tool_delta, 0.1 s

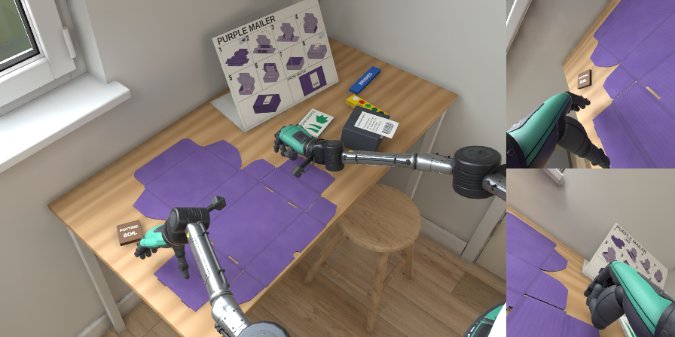R 75 970 986, -33 85 40, -55 -52 65, 0, tips 21 44 80, 17 48 125, 6 44 75, -10 40 66, -22 39 59. L -195 961 603, -1 97 -23, 76 -14 -64, 96, tips 15 12 123, 21 -106 124, 4 -106 125, -12 -107 122, -28 -104 102. Base. Camera 1014, 0 73 68, 100 0 0

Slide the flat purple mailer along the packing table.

R499495506t500500500i500500500m500500500r500500500l500500500 L507501506 B500500500
